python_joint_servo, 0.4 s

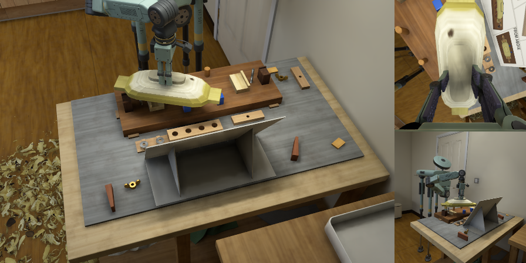R joints 74 114 -66 101 -61 107 -28, 639 -130 229, 0 0 -100, 90 -44 0, 45. Torso joints 579. Base. Camera 1603 -308 1120, -61 18 -78, 28 96 1
arm.servo_j([1.298, 1.988, -1.159, 1.760, -1.066, 1.861, -0.490])
arm.gripper.move(0.045)
torso.move(0.579)
base.move(0.000, 0.000, 0.000)

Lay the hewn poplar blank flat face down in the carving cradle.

arm.servo_j([1.176, 1.989, -1.111, 1.861, -1.016, 1.849, -0.550])
arm.gripper.move(0.032)
